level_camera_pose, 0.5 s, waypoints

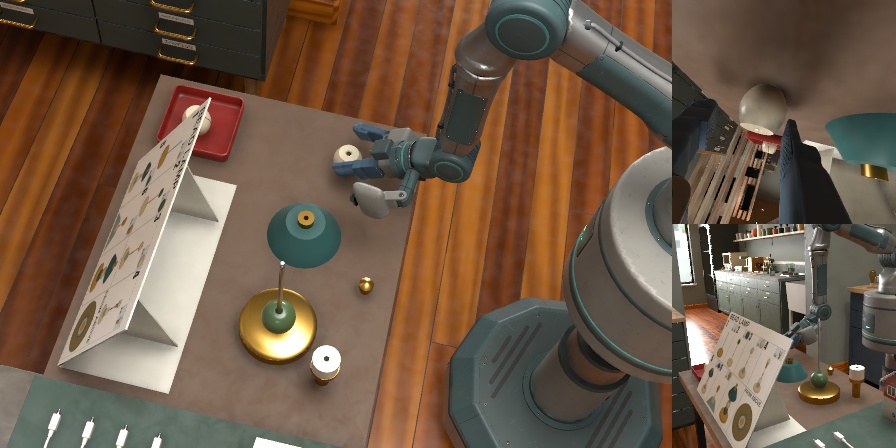R 135 1435 906, -72 65 26, -34 1 -94, 76. Base. Camera 2241, 7 88 48, 100 -8 0
R534859476428565526466501406076 B500500500

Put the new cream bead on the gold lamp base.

R532864478
